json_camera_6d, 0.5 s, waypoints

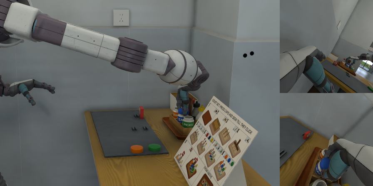R 211 79 1986, -4 94 34, -12 -34 93, 45, tips 21 24 153, 34 88 154, 9 91 154. L -490 13 2049, 84 48 -26, -50 47 -73, 119, tips 21 14 152, 30 -130 154, 6 -130 154. Base. Camera 672, 2 -97 -25
{"right": {"position": [0.211, 0.079, 1.986], "rotation": [-0.992, 0.005, -0.124, -0.118, -0.344, 0.932], "gripper": 0.045, "thumb": [0.021, 0.024, 0.153], "index": [0.034, 0.088, 0.154], "middle": [0.009, 0.091, 0.154]}, "left": {"position": [-0.490, 0.013, 2.049], "rotation": [0.232, -0.736, -0.635, -0.496, 0.472, -0.729], "gripper": 0.119, "thumb": [0.021, 0.014, 0.152], "index": [0.030, -0.130, 0.154], "middle": [0.006, -0.130, 0.154]}, "base": [0.000, 0.000, 0.000]}

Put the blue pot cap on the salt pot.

{"right": {"position": [0.212, 0.081, 1.987], "rotation": [-0.992, 0.003, -0.124, -0.122, -0.243, 0.962], "gripper": 0.030, "thumb": [0.022, 0.039, 0.150], "index": [0.033, 0.082, 0.153], "middle": [0.009, 0.084, 0.152]}, "left": {"position": [-0.490, 0.013, 2.050], "rotation": [0.232, -0.737, -0.635, -0.496, 0.472, -0.729], "gripper": 0.119, "thumb": [0.021, 0.014, 0.152], "index": [0.030, -0.130, 0.154], "middle": [0.006, -0.130, 0.154]}, "base": [0.000, 0.000, 0.000]}
